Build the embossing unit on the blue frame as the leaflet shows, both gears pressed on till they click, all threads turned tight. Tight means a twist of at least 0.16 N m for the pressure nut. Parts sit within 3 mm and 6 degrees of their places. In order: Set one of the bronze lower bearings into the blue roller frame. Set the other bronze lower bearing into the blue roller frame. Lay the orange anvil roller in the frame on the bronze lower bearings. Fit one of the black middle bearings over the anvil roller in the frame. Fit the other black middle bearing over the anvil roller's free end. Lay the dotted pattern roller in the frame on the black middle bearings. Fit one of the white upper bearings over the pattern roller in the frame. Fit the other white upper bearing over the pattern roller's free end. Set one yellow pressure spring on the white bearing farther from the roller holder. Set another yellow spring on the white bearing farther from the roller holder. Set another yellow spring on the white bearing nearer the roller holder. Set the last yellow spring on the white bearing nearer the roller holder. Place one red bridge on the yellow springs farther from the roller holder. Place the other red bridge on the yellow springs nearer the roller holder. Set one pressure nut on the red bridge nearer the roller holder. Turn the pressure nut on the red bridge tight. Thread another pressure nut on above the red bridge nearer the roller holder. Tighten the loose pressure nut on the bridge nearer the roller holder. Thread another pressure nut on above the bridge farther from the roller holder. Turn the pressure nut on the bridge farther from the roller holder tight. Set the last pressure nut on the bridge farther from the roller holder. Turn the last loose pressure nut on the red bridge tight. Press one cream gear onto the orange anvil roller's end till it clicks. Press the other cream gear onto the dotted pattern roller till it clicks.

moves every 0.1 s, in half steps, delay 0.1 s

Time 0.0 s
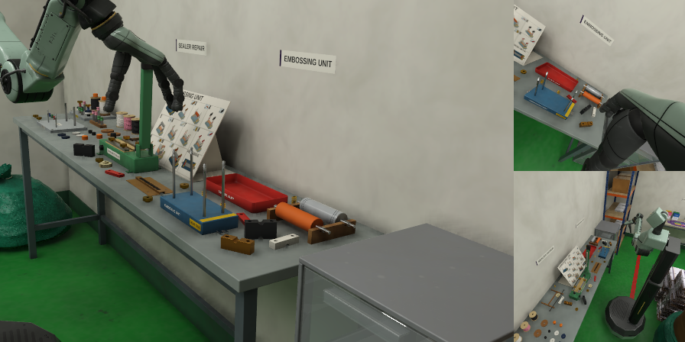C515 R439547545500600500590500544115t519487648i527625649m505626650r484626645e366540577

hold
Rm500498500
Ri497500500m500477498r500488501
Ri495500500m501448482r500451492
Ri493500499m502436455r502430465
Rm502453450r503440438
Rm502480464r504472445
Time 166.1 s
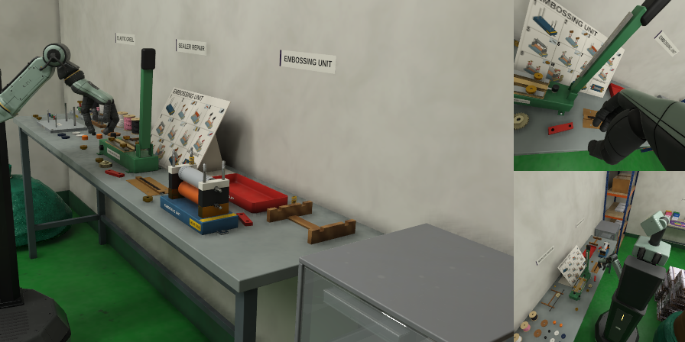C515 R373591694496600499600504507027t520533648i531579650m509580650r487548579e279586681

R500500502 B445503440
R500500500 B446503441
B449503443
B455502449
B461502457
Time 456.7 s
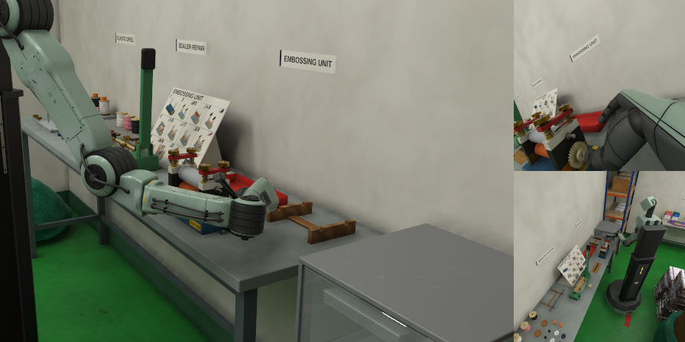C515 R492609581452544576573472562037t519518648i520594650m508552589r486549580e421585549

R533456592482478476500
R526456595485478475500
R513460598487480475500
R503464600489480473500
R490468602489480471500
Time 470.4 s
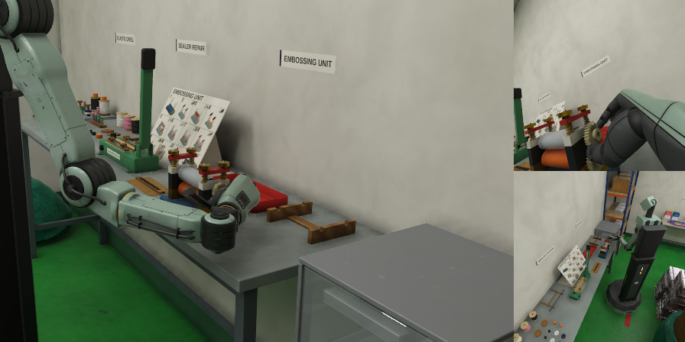C515 R482607584465532588573450547023t519525649i520582650m508554576r486552567e406594554

R495500507
R491500515t500515497i502486496m500500501r500499501
R489500516t501520496i503481495
R489498516t501521496i503480495
R489500516
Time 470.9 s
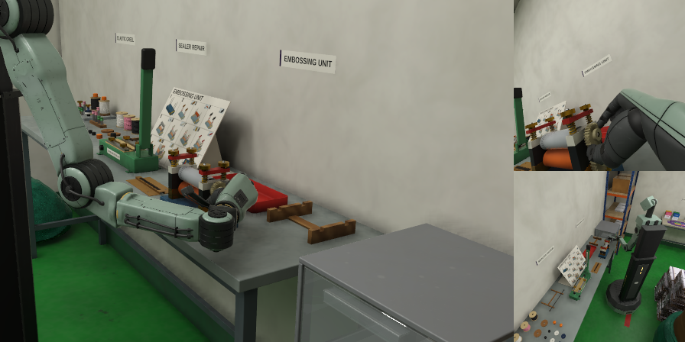C515 R480607587464532588573450547023t518526649i520581650m508554576r486551567e404595555

R488500518t503525494i504477493m500500499
R485502524t504528493i504473491
R482502527t506532491i506469489
R482502527t507536489i506466488
Rt508540487i507463486
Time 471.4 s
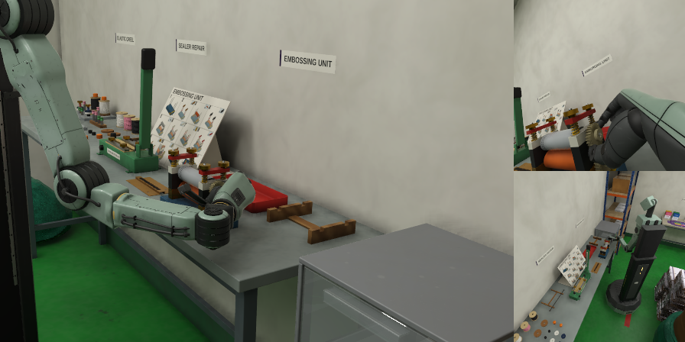C515 R479607588466532588573450547022t515526648i520581650m508554576r486551568e401597557

R488502518t507542486i506462484
R497504507
R502504498
R506502491
R506500491
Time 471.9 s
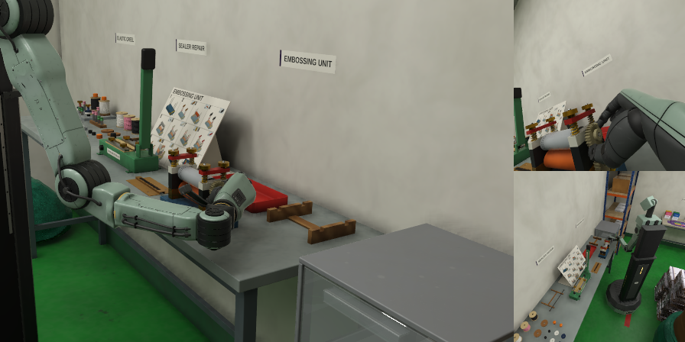C515 R480607588465532588573450547021t516527649i522581650m508554576r486551568e402596556

R504500493
R504500493
hold
hold
hold
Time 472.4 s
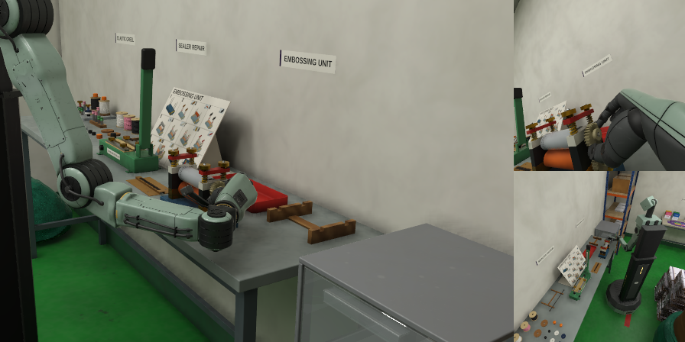C515 R480607587464532588573450547021t517527649i523581650m508554576r486551568e404595555

R500500500
R500500502t505532490i503470489
R500502502t501511498i500489498
Rt500499500i500501500
R500500502
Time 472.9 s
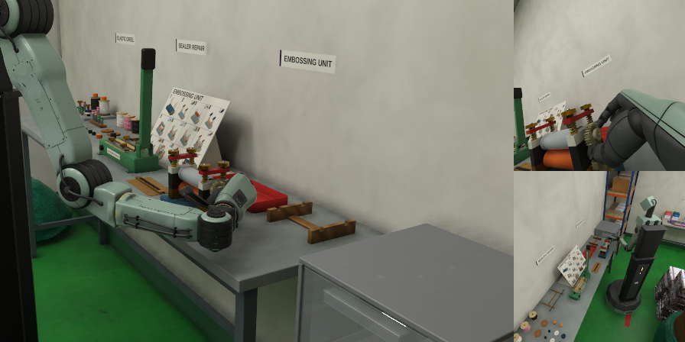C515 R480607587465532588573450547023t517526649i522582650m508554576r486551568e403595555

Ri501500500
Rt499500500i501500500
Rt500498500i500502500
Rt501495500i499507500m500499504r500499503
Rt502492499i498511499m500498508r500498507
Rt502494500i498509500m500498509r500497508
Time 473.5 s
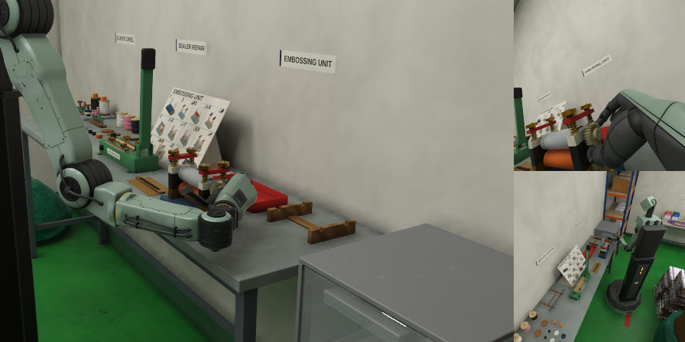C515 R480607587464532588573450547028t517523649i522586650m508554576r486551568e403595555

Ri498505500m500499508r500498508
Rt501500500m500500506
Rr500500503
Rm500501502
Rr500500501
